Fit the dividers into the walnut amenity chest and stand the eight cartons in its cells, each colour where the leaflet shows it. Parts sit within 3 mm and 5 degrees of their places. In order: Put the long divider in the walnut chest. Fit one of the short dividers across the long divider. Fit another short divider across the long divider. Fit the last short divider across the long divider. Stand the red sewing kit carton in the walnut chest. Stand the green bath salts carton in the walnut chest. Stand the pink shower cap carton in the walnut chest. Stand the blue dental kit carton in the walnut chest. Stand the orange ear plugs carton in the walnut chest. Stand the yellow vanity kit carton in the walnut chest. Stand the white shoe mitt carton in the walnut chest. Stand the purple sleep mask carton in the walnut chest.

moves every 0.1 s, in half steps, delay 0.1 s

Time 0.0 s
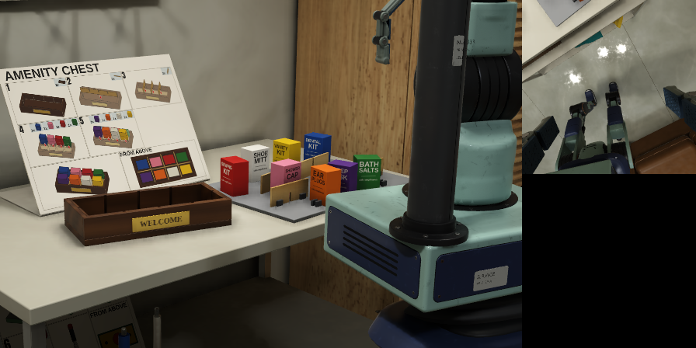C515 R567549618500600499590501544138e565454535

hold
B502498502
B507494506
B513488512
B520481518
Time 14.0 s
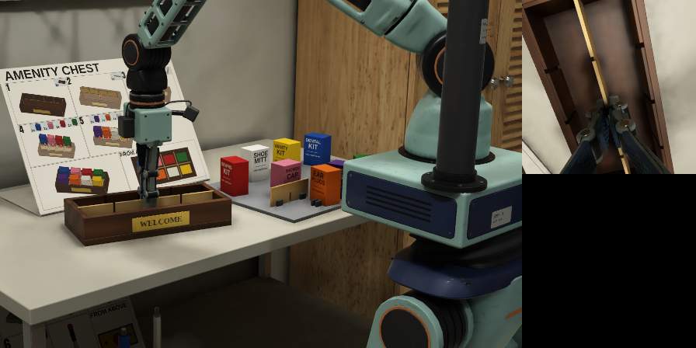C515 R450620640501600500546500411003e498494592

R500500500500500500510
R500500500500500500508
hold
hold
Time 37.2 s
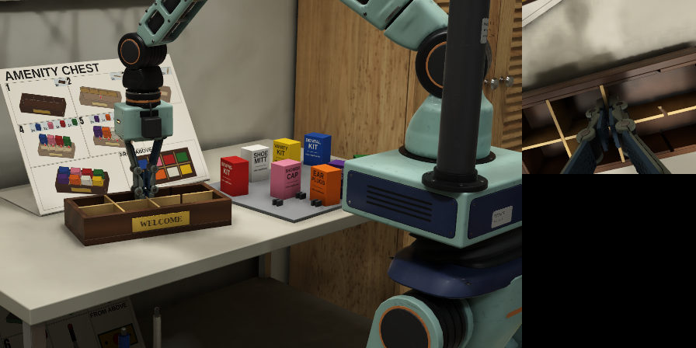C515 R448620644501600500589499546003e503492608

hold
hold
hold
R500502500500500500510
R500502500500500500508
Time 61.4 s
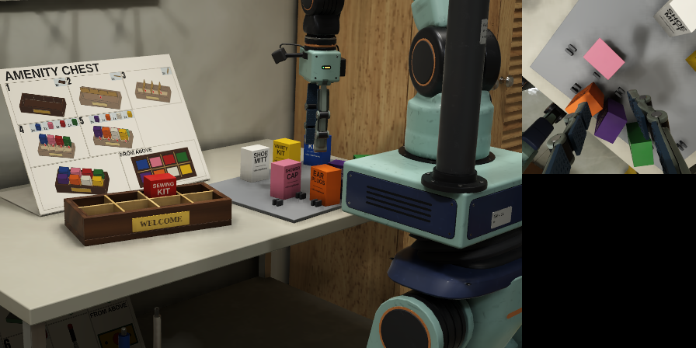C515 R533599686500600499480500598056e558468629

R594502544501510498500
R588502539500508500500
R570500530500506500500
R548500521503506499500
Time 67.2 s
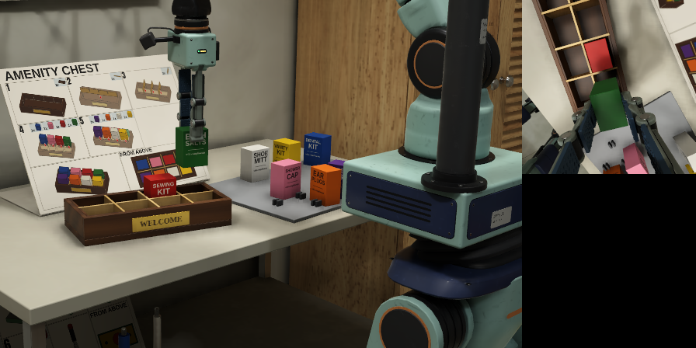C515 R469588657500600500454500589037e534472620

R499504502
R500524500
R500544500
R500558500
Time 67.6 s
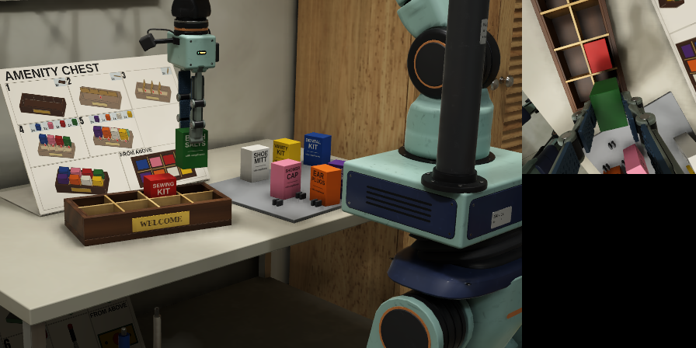C515 R469590657501600500454500589037e533473621

R500562500
R500562500
R500556500500500500500e474522511
R500544500e480518507
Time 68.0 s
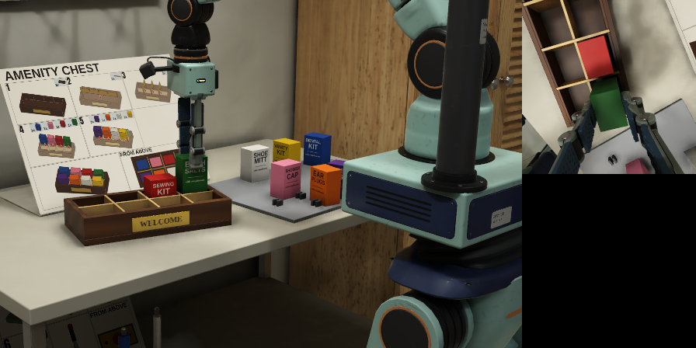C515 R469604657501600500455501589037e528478625

R501530498
R503514499
hold
hold
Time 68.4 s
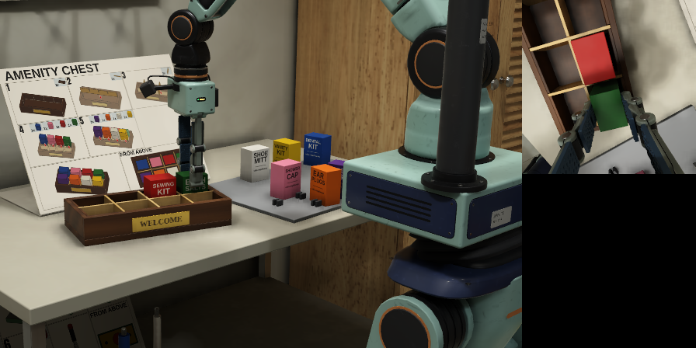C515 R469611657501600500455501589037e525481626

R500502500500500500510
hold
hold
hold
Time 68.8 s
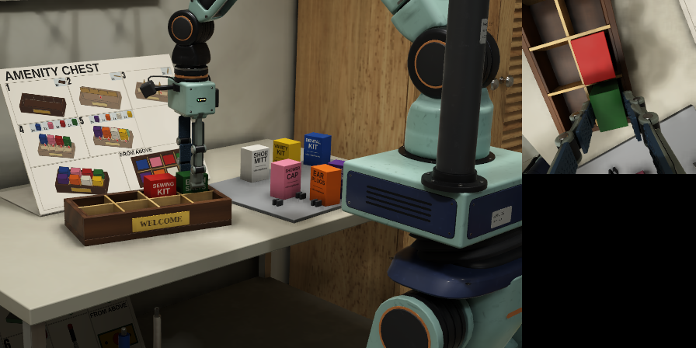C515 R469611657501600500455500589042e525481626

hold
hold
R500476500
R503454503
R521440513500496500500
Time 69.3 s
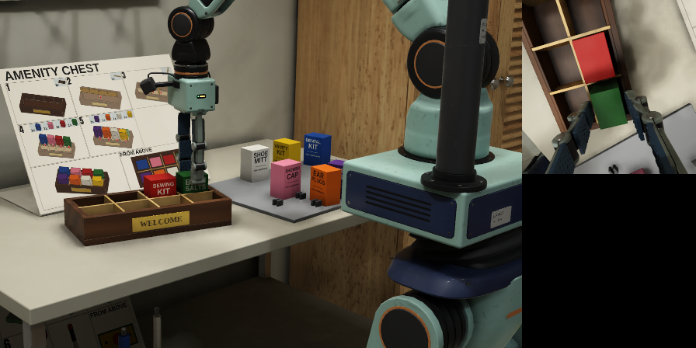C515 R469608657501600500454500589047e526480626

R542444525500492500509
R565466537500488500500
R580490547500486500500
R587500552498486499500
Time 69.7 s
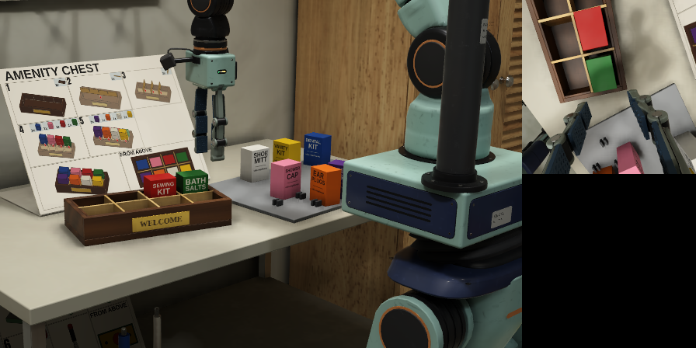C515 R480598663500600500448500586056e535473624

R590500551498484499500
R590500551500484500500
R590502551501486498500
R584502549501486498500
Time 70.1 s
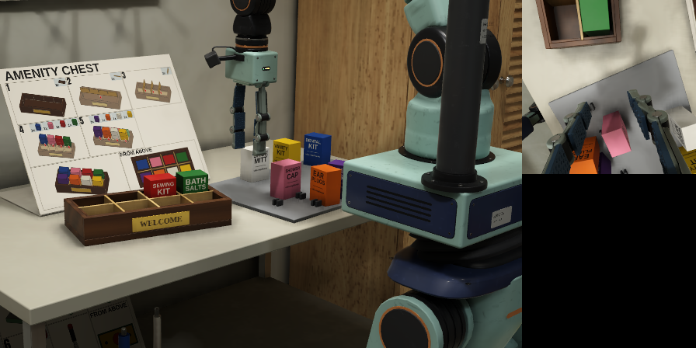C515 R499598674500600499439500579056e546471628

R577500546500486500500
R559498535500490500500
R544500524501494498500
R521502513501496498500
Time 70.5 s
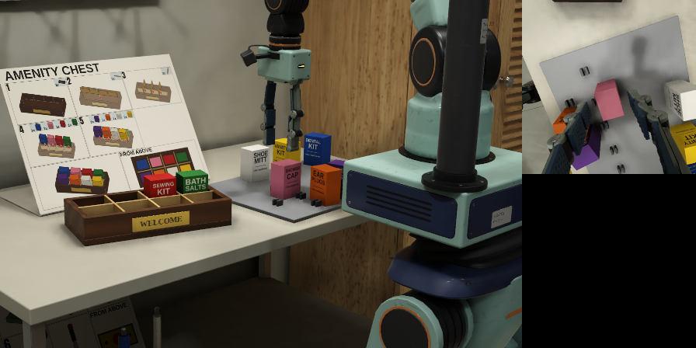C515 R514598683500600499432500573056e554470632

hold
R500500500
hold
R500502500
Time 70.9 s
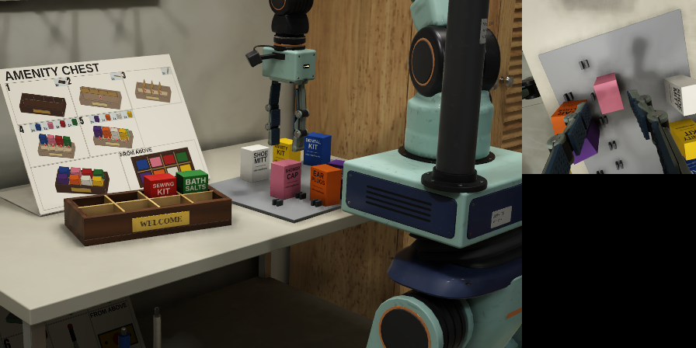C515 R515599684500600499431500573056e555470632

R502518501
R503536499502500501500
R503544499
R500540500
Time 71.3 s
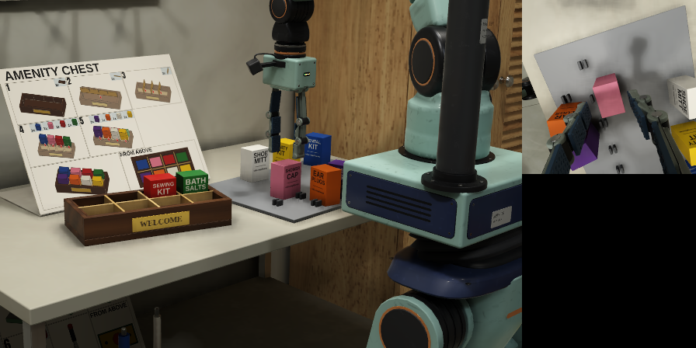C515 R516604684500600500431500573056e555472634

R497536501
R498532499
R500518500
hold
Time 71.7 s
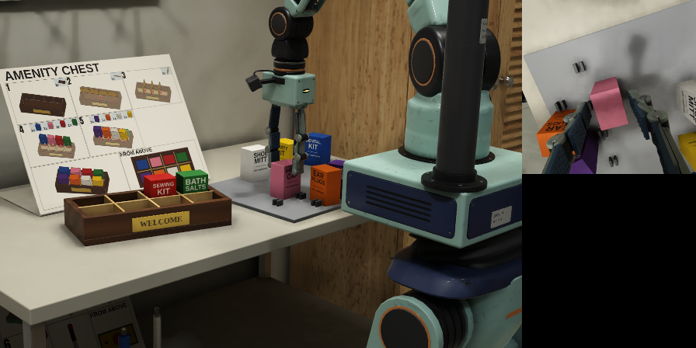C515 R516611684500600500431500572056e552475638

hold
R500500500500500500477
R500500500
hold
hold
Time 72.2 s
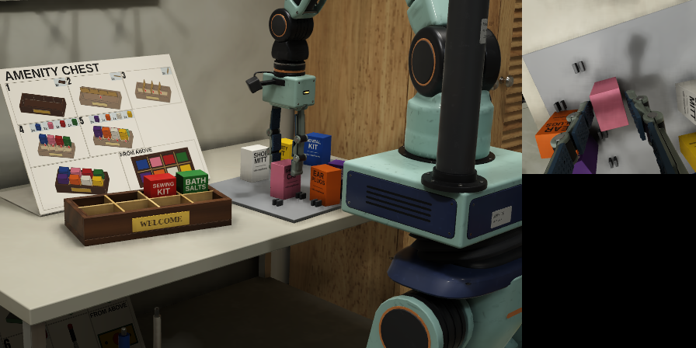C515 R516611684500600500431500572044e552476638

hold
hold
R500500500500500500495
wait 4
R500476500
R500450500
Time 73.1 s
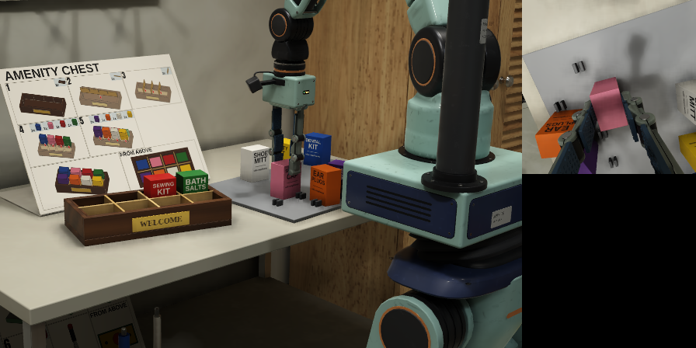C515 R516611684500600500431500572037e552475638

R501422498
R495410496
R474412485498502499500
R448426473499506497500
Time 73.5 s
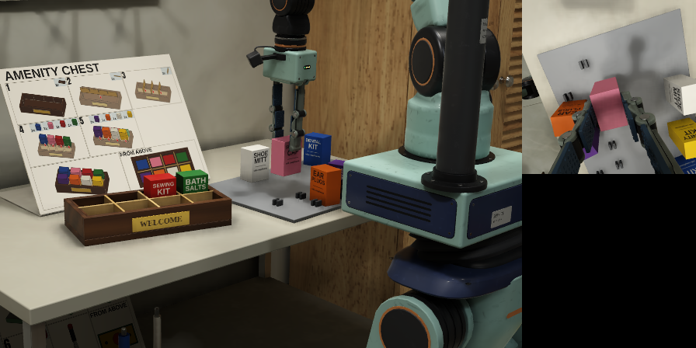C515 R515596683500600501431499573037e556469630

R426456460499508497500
R412482452500510500500
R408494450500510500500
R408496450500510500500
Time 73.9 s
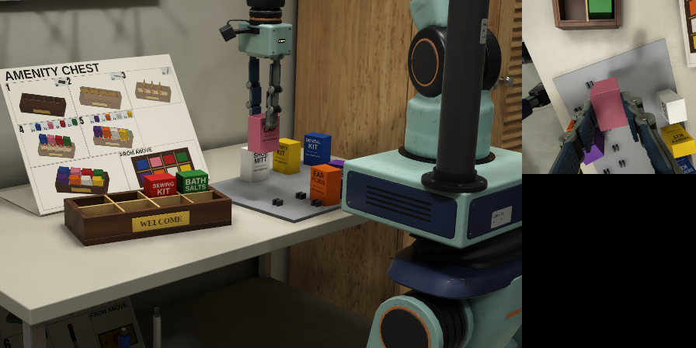C515 R501585676501600501435500576037e552466624

R407496448499510502500
R409496448499510502500
R408496450499510502500
R406496450499510502500
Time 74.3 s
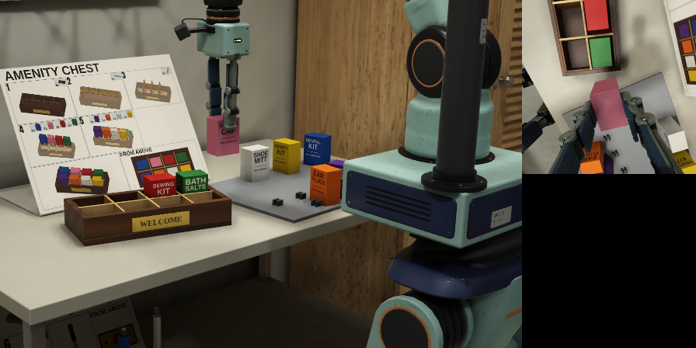C515 R481584665501600501441500581037e542468622

R408496450500508500500
R410496449500508500500
R409496448499510502500
R410496451499510502500
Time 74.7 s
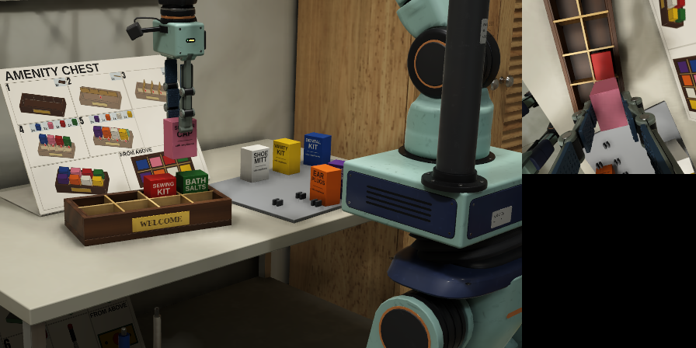C515 R461583653502600501447501585037e531473620

R413502453499510502500
R422512458499508502500
R449524471
R479532487500502500500
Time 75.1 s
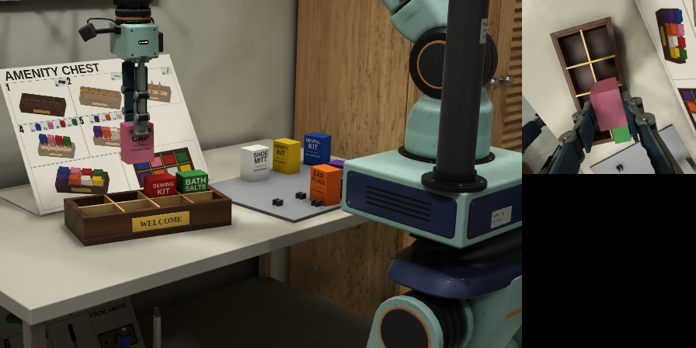C515 R442584643502600500454501589037e519481618

R494522498
hold
R500500500
hold
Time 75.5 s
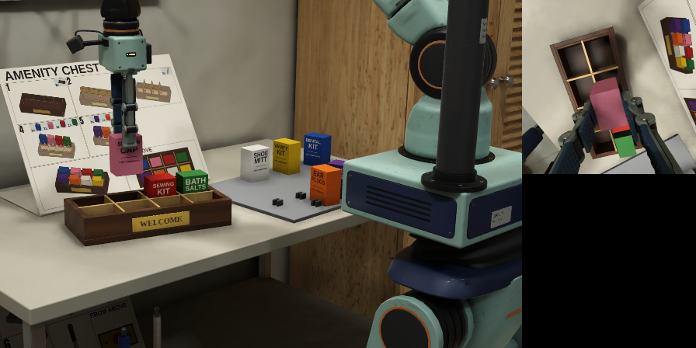C515 R439589642502600500454501589037e515484618

R502504501
R499522502
R499544502501500503500
R500558500
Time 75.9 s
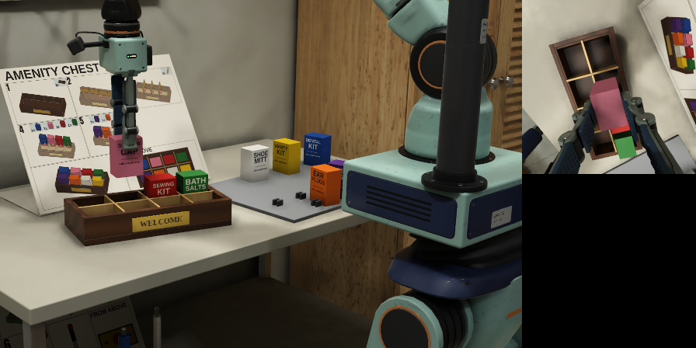C515 R439590642502600500454501589037e515484618

R502560501
R502560501
R500556500
R500542500
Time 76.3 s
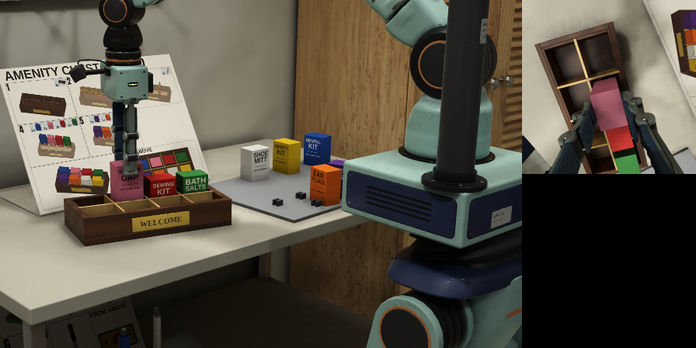C515 R440603642501600501454500589037e512489620

R500528500
R500514500
hold
R500500500
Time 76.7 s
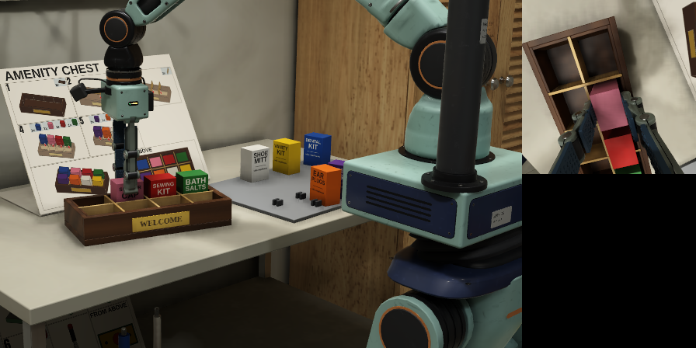C515 R440610642501600501454500589037e510492621

hold
R500500500500500500511
hold
hold
hold
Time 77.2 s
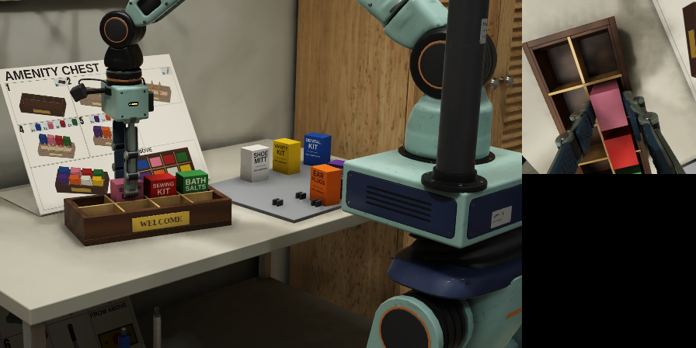C515 R440610642501600501454500589047e510492621

hold
hold
R500478500
R503454503
R518440520500506500500
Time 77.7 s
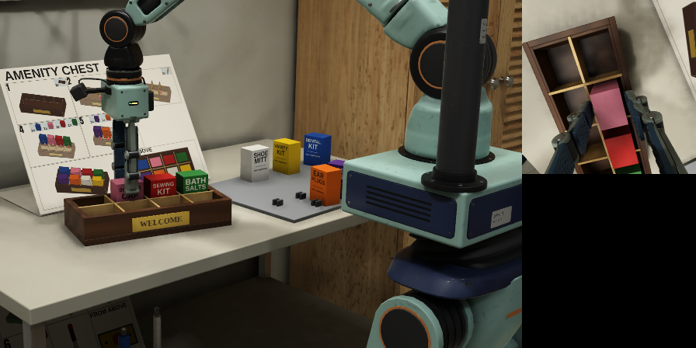C515 R440609642501600501454500589048e510491621

R535444537500510500508
R552466558500516500500
R564490571500520500500
R568502577498522499500
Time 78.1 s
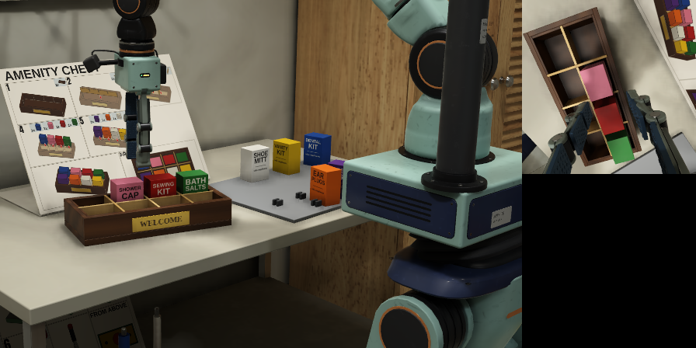C515 R446598649500600501461499592056e518484622

R570502578498524499500
R570502578500524500500
R570500578500522500500
R568500577501522498500
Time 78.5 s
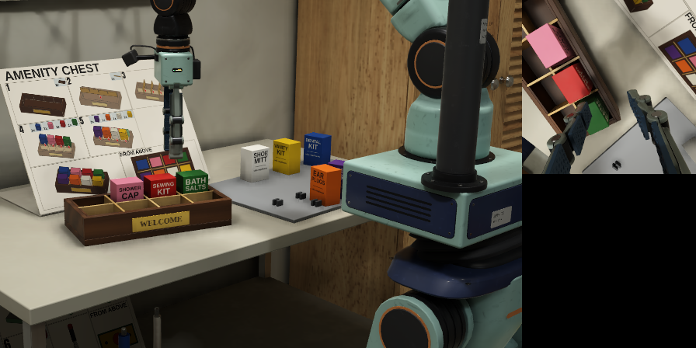C515 R461598666500600500478500597056e525482628

R570502578501524498500
R569502575500524500500
R570502578500522500500
R570502578500522500500
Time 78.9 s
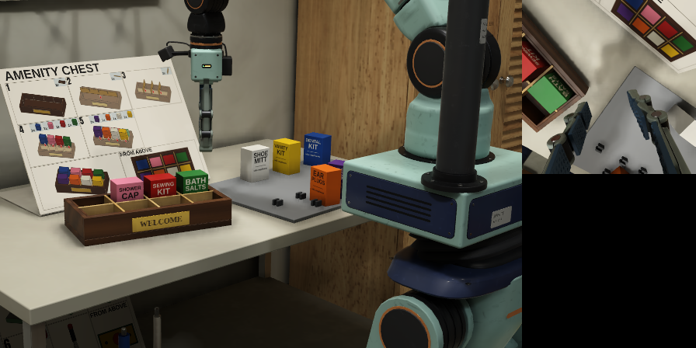C515 R476598683500600500495500600056e532481634

R568502577500524500500
R568500577502524501500
R570500578500524500500
R570500578501524498500
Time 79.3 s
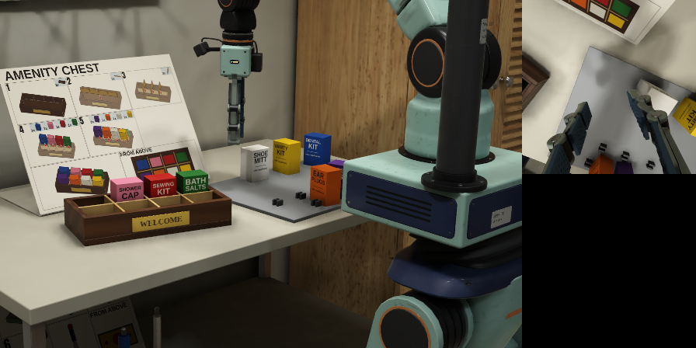C515 R491599700500600500512500599056e538484640

R571502576501524498500
R567502574502522501500
R570502578502522501500
R570502578500522500500
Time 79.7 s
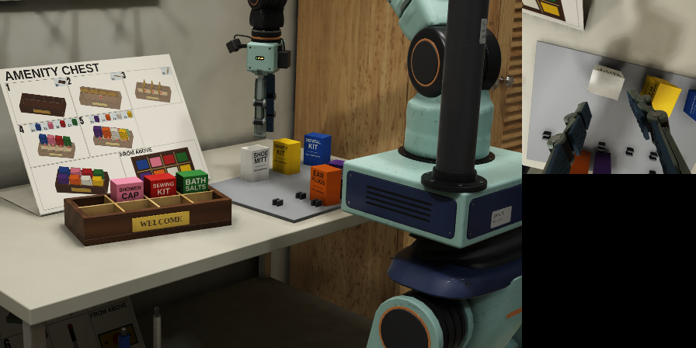C515 R506599716500600500530500595056e543488648

R570502578500524500500
R569502575502524501500
R569502575502522501500
R565500573500520500500
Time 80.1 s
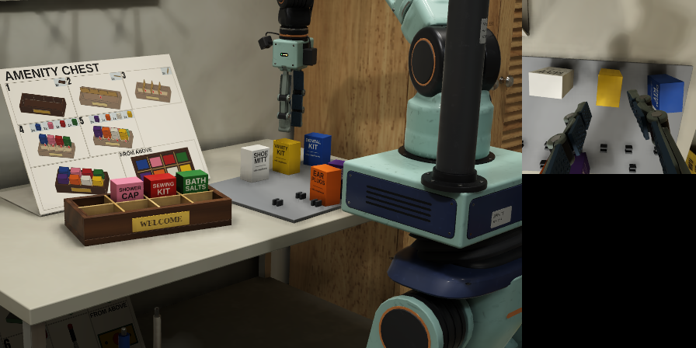C515 R522599733500600500546500589056e549497656

R563502568500520500500
R550502552503516499500
R533500535503510499500
R514500519
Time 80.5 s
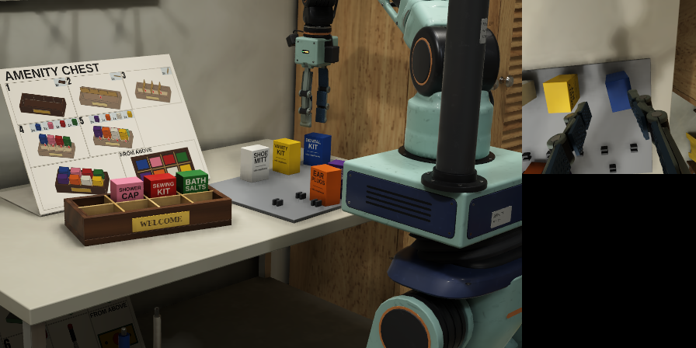C515 R535600747500600499558500581056e554510664

hold
hold
hold
R500516500500502500500
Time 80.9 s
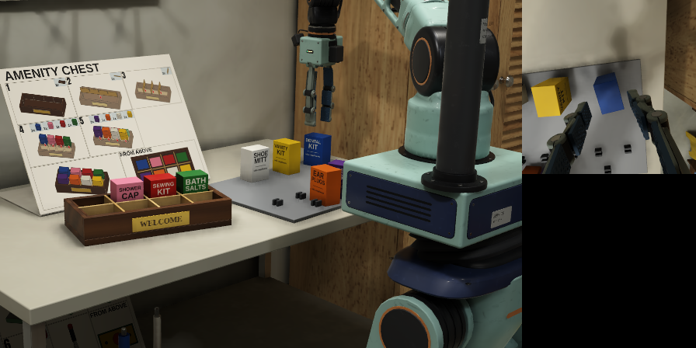C515 R537600750500600500560500580056e555512665

R500534500
R500542500
R500538500
R498536499
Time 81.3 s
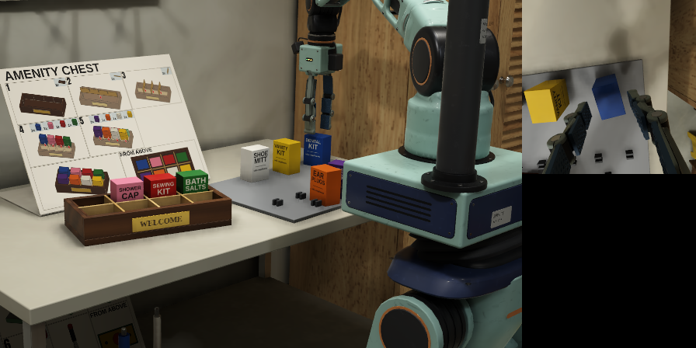C515 R537604750500600500560500580056e555515666

R498530499
R499516502
R500506500
hold
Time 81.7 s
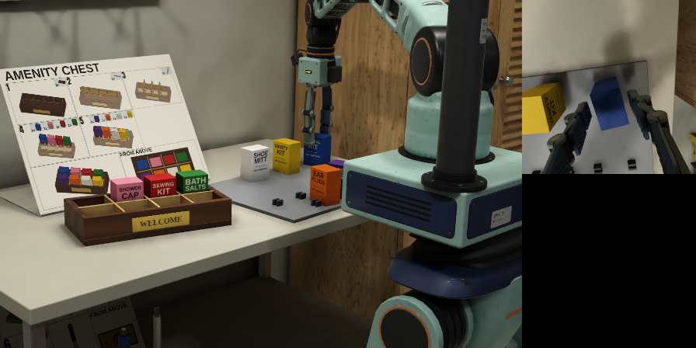C515 R536611750500600500560500580056e554517667

R500500500502500501477
hold
R500500500500500500500
hold
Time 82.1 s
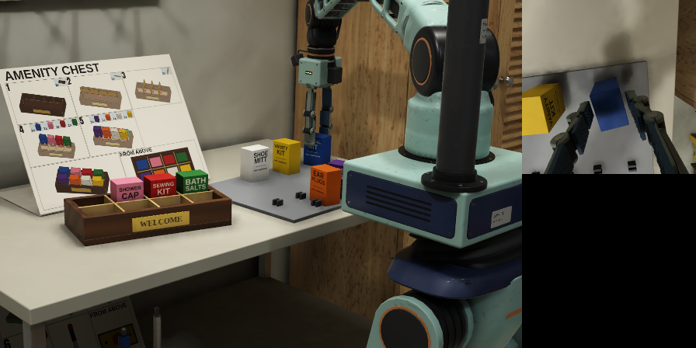C515 R536612750500600501560500580044e554517667

R500500500
hold
R500500500500500500495
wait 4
R500476500
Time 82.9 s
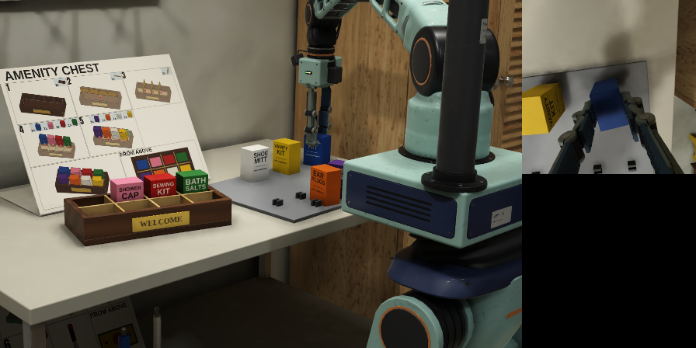C515 R536612750500600500560500580037e554517667

R500448500
R499418497
R494406493500498500500
R477410476500494500500
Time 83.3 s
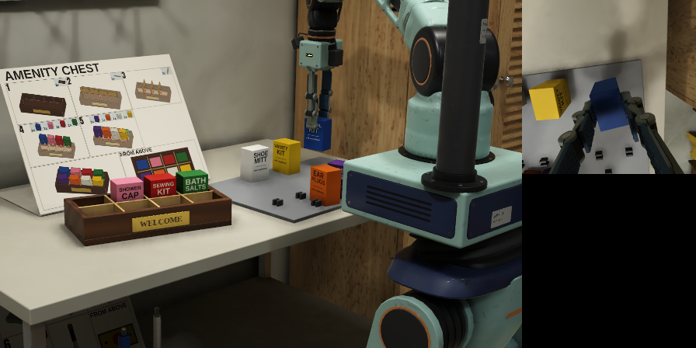C515 R536599749500600501560499580037e555512665

R456430454498488499500
R437460436498482499500
R428484428498480499500
R425496425498480499500
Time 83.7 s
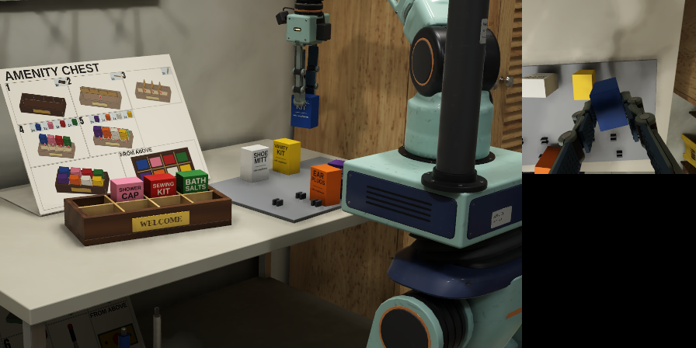C515 R526586739500600501552499586037e552498658

R423496422498478499500
R425496423500478500500
R425496423500478500500
R425496423497478501500
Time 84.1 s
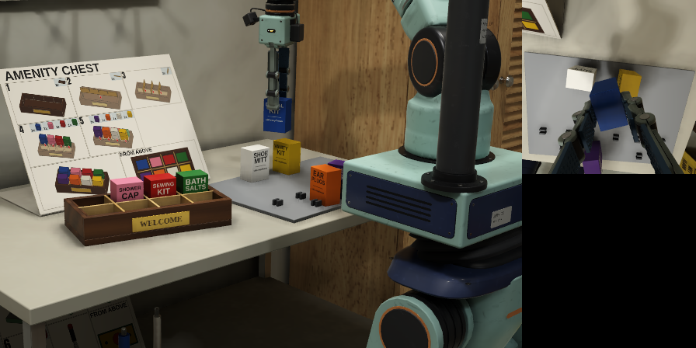C515 R510585722500600501537499593037e546487648

R423498422497478501500
R425498425500478500500
R425498425500478500500
R423496422498478499500
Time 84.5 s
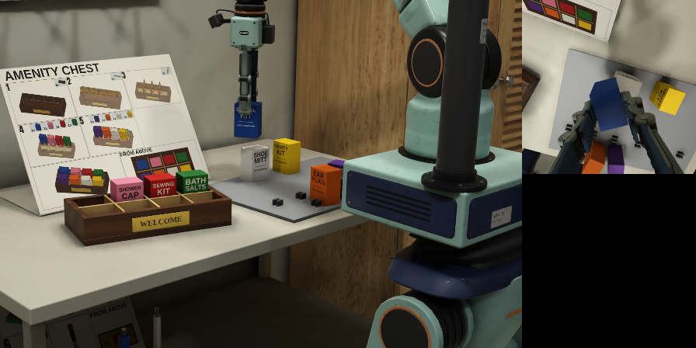C515 R493585705500600501521499598037e541481640

R425496423498478499500
R423496422499478502500
R425498423499478502500
R425498423498478499500
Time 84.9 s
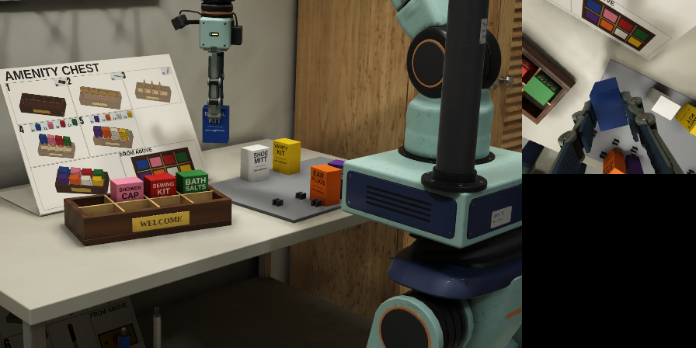C515 R477584688500600500505500600037e536479633

R423498422498478499500
R425498425499480502500
R427498424499480502500
R425496423499478502500
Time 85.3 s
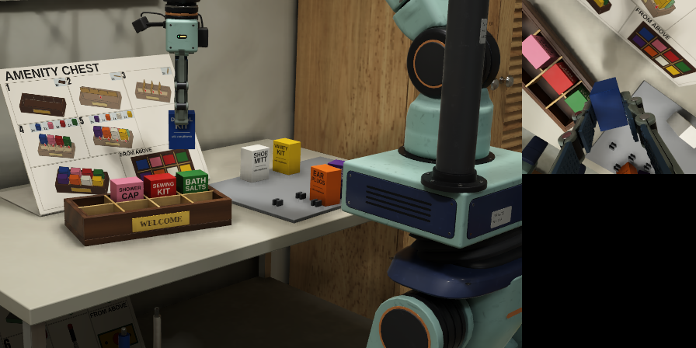C515 R461584672500600500489500599037e529479627

R425496425500478500500
R423496422500478500500
R425498423500478500500
R425498423499478502500
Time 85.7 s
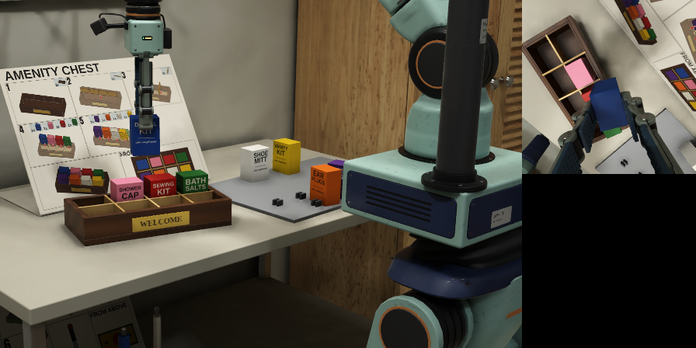C515 R444583655500600500472500596037e521482622

R425498425499480502500
R428504428501482503500
R437512436500482500500
R459524456500488500500
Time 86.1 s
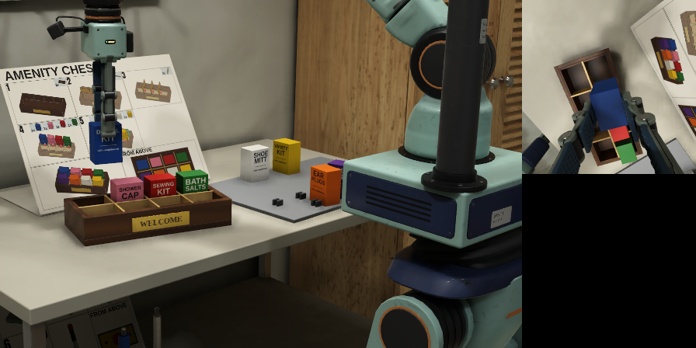C515 R429584638500600500458500591037e511487617

R481534482
R495524496
R500508500499500502500
hold
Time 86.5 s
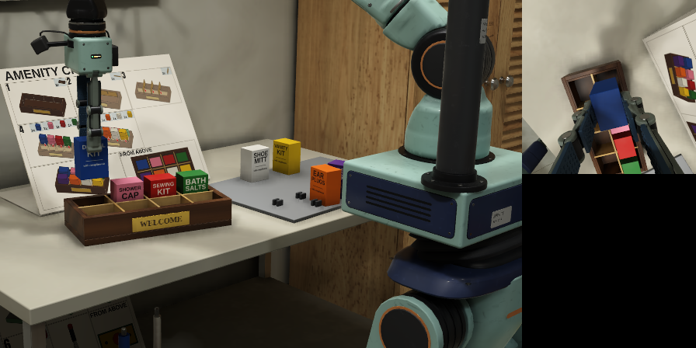C515 R425589634500600500455500589037e506492615

hold
R500522500
R500546500500498500500
R501560498
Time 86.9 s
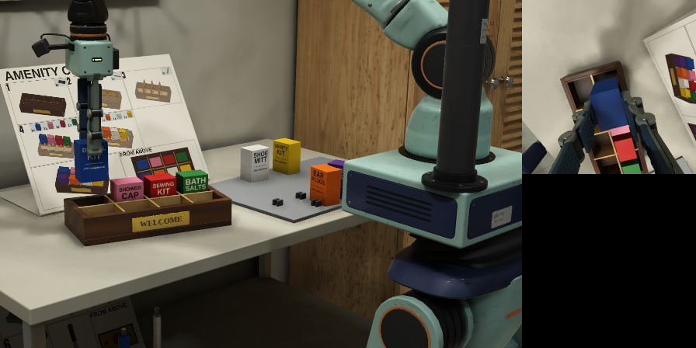C515 R425590634500600500455500589037e506492616

R502560501
R502560501
R500554500
R500542500
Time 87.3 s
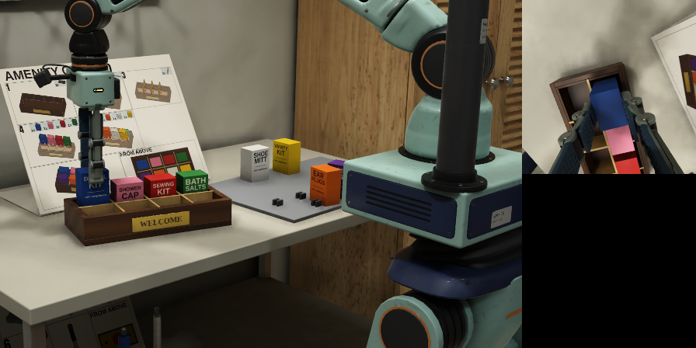C515 R425603634500600500454500589037e503497617

R500528500
R500516500
hold
hold
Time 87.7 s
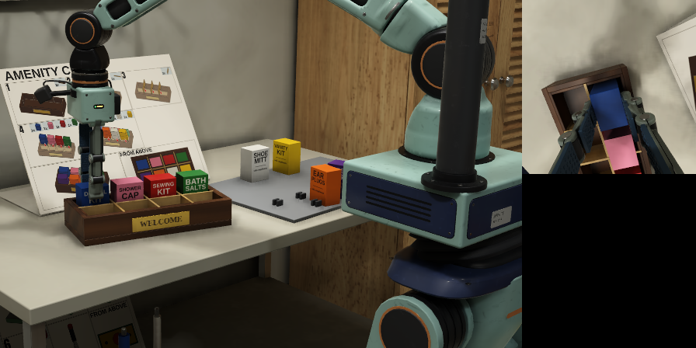C515 R425610634500600500454500589037e502500617

hold
R500500500502500501510
hold
R500498500500500500500
hold
